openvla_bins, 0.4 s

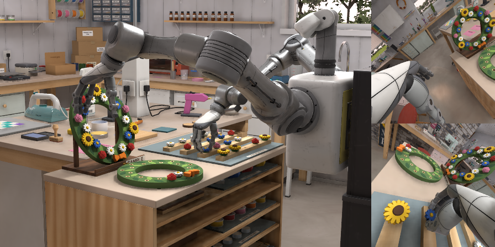R 77 95 2272, -1 98 19, -88 8 -47, 27, tips 15 28 134, 26 72 135, 7 70 136, -11 43 71. L -241 -35 1616, 0 98 19, 84 11 -53, 104, tips 9 10 133, 25 -112 135, 6 -113 135, -11 -113 131. Base. Camera 1421, 1 -98 -19

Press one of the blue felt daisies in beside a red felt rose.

128 121 127 128 128 128 22 130 146 123 126 121 126 128 119 125 128 128 126 128 128 128 128 128 128 255 128 128 128 128 128 128 128 128 128 128 128 128 128 128 128
